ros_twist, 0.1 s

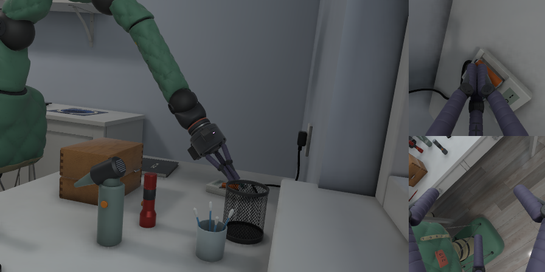R 469 -68 303, 21 77 -60, 97 -25 3, 102. L 42 872 49, 19 68 -70, 73 -58 -36, 2. Camera 868 993 289, -96 -24 -17, -26 96 9

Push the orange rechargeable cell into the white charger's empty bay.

right_twist: {linear: {x: 0.000, y: 0.000, z: 0.000}, angular: {x: 0.00, y: 0.00, z: 0.00}}
right_gripper: {position: 0.102}
left_twist: {linear: {x: 0.000, y: 0.000, z: -0.021}, angular: {x: 0.00, y: 0.00, z: 0.00}}
left_gripper: {position: 0.000}
